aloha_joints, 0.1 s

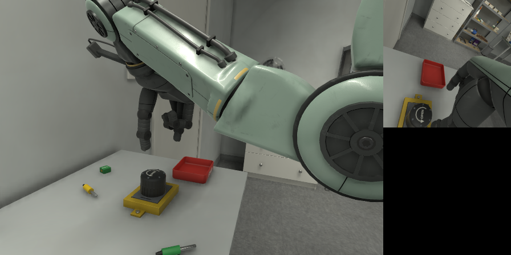R joints 33 4 114 -42 -114 81, 346 -326 153, 3 -5 -100, -66 -75 2, 47, tips 20 10 149, 20 101 150, 8 52 90, -14 48 80. Torso joints 784. Camera 288 161 296, -1 -97 -23, -100 -1 6
[0.573, 0.066, 1.989, -0.737, -1.987, 1.406, 0.41, 0.020, 0.010, 0.149, 0.020, 0.101, 0.150, 0.008, 0.052, 0.090, -0.014, 0.048, 0.080, 0.784]

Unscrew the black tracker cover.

[0.573, 0.110, 1.844, -0.703, -1.971, 1.480, 0.41, 0.020, 0.010, 0.149, 0.020, 0.100, 0.150, 0.007, 0.052, 0.090, -0.014, 0.048, 0.080, 0.784]
